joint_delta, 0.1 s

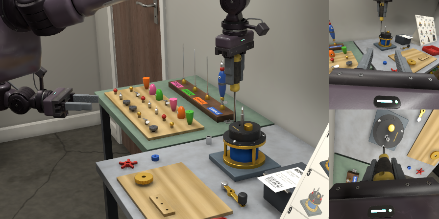R joints 118 57 -125 82 -81 16 22, 516 -412 237, 0 0 -100, -100 -1 0, 33. L joints -28 31 -38 121 -13 11 1, 297 -78 159, 50 -87 1, -87 -50 0, 49. Torso joints 780. Base. Camera -629 -1207 693, 69 63 -36, 67 -75 -4

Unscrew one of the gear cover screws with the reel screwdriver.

R494499509496497498788467 B500500500
